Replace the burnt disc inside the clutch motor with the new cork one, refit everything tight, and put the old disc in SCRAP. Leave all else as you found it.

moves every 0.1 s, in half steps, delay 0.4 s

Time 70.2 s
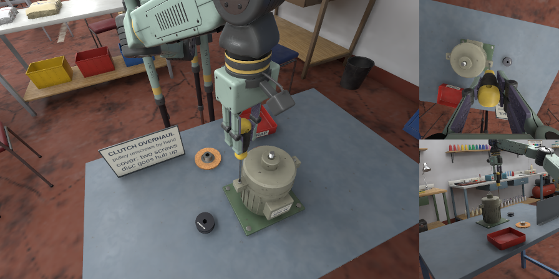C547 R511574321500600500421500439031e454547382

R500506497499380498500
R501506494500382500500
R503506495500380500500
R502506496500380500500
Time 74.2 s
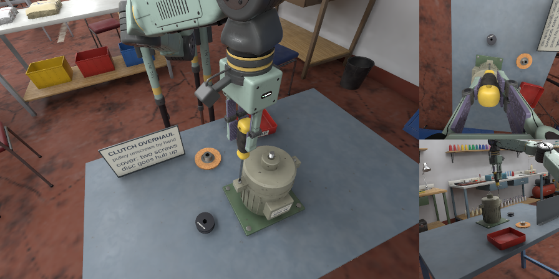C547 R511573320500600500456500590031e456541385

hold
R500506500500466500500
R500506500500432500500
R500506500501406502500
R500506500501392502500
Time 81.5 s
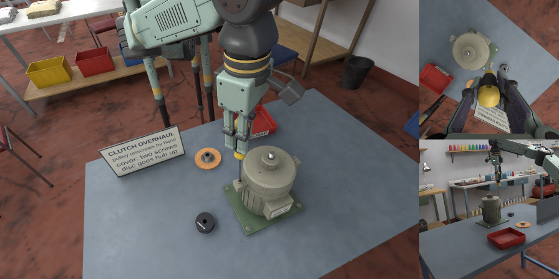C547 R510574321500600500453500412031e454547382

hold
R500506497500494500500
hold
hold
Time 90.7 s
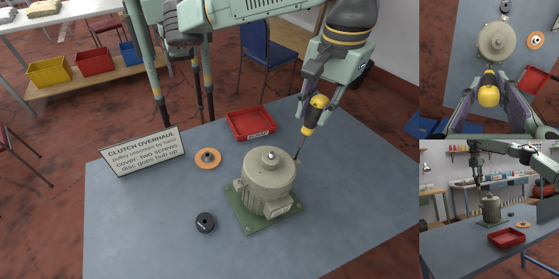C547 R550575335500600500438500578031e481543386

R500508500500466500500
R500508500501432502500
R500508500501404502500
R499508498501390502500
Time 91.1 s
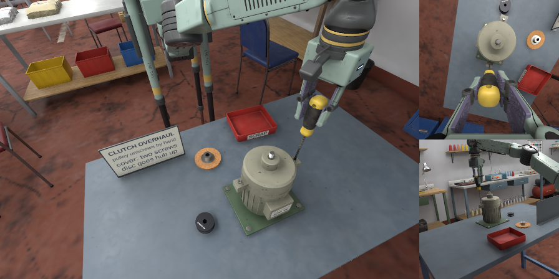C547 R550575335500600499438500579031e481543386

R497508500500384500500
R497508500500380500500
R496508498500380500500
R497508497501382502500
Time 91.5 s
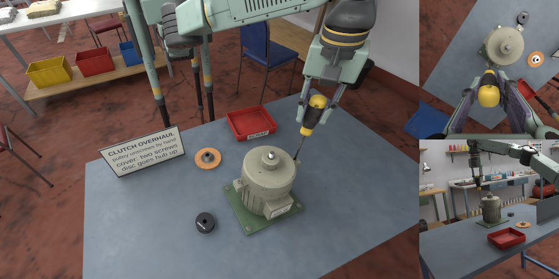C547 R550575336500600499408500540031e481544385

R497508497501382502500
R497508497500380500500
R497508497500382500500
R499508496500380500500
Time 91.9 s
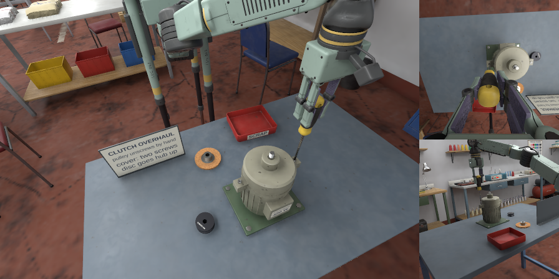C547 R549575336500600500409500459031e480545384

R499508496500380500500
R499508496500382500500
R501508494500382500500
R501508494500382500500
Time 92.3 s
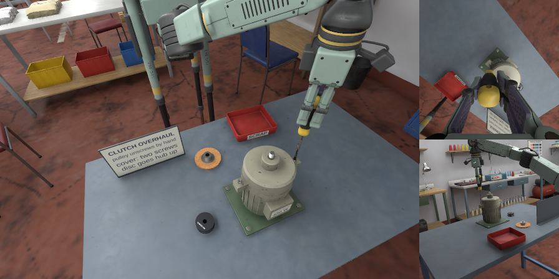C547 R549575336500600500469500405031e480547383

R502508496500380500500
R502508496502382499500
R503508495502380499500
R503508495502382499500
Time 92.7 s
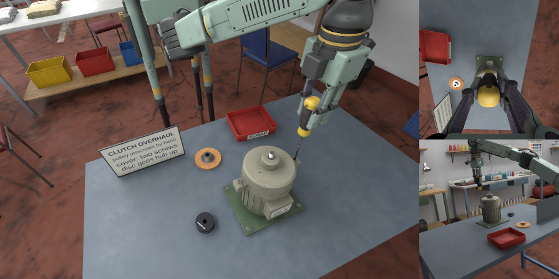C547 R549575335499600500550500414031e480549383

R503508497500380500500
R503508497500382500500
R503508497502394499500
R503506497502414499500
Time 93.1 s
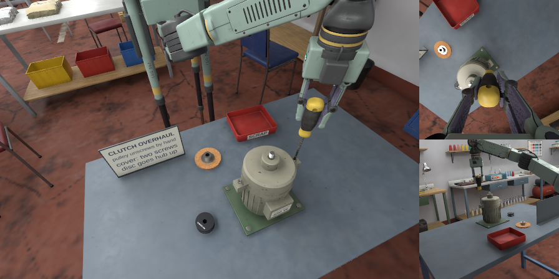C547 R549575335499600500598501479031e481550382

R503500500500452500500
R503492500500494500500
R502490499500532500500
R499494498500562497500
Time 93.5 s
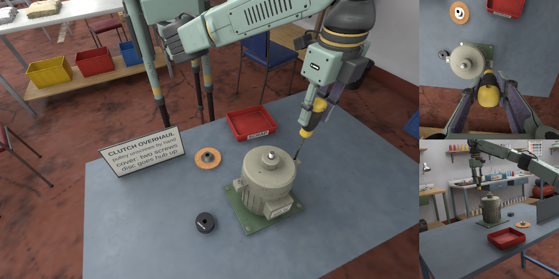C547 R549575335500600500585500553031e482551382

R497500500500588500500
R496500501500606500500
R498498501500614500500
R497498503499618498500
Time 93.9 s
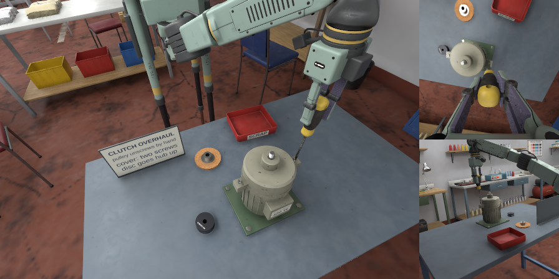C547 R550573335500600500586501550031e483550382

R498500501500616500500
R498500501500616500500
R500500503502614499500
R500500503499616498500
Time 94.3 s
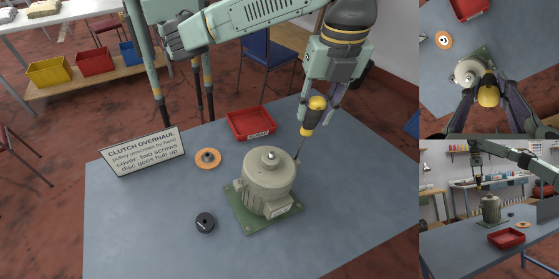C547 R549573335500600500597500478031e482549383

R500500503500616500500
R501500504500616500500
R501498502500616500500
R501498502500614500500
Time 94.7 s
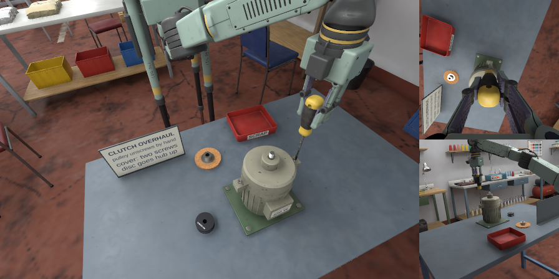C547 R549573335500600500548500412031e481548383

R501498502500616500500
R503500500499618498500
R503500500499618498500
R503500500500616500500
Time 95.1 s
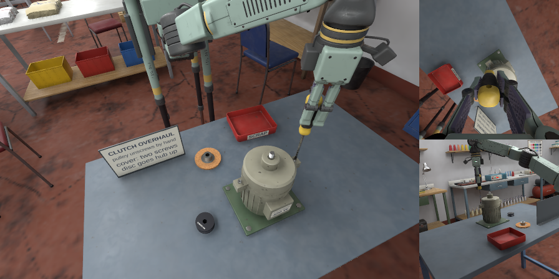C547 R549573336500600500468500405031e481547384

R503500500500614500500
R502500499500614500500
R502498499500614500500
R502498499500614500500
